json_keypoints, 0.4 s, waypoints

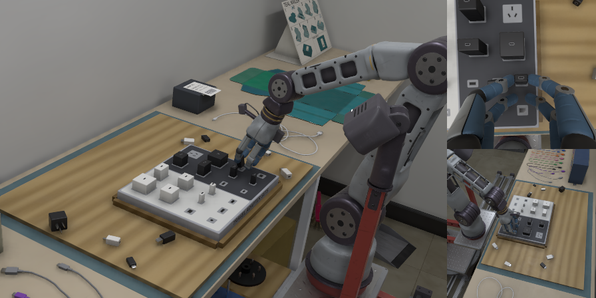R 639 -46 81, 33 -1 -95, -1 -100 1, 19, tips 18 -18 147, 18 18 146, -18 13 145, -18 -14 145. Base. Camera 108 1214 789, 39 -81 -45, -87 -48 11
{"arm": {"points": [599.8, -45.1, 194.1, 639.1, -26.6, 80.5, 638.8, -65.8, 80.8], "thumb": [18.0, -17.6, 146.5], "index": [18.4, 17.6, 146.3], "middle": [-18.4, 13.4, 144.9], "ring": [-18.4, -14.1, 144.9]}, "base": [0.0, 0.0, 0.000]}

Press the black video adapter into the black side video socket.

{"arm": {"points": [593.5, -45.6, 192.0, 632.8, -35.0, 78.5, 632.8, -59.8, 78.9], "thumb": [18.0, -14.5, 145.5], "index": [18.4, 12.5, 144.6], "middle": [-18.4, 13.6, 144.9], "ring": [-18.4, -14.2, 144.9]}, "base": [0.0, 0.4, 0.000]}
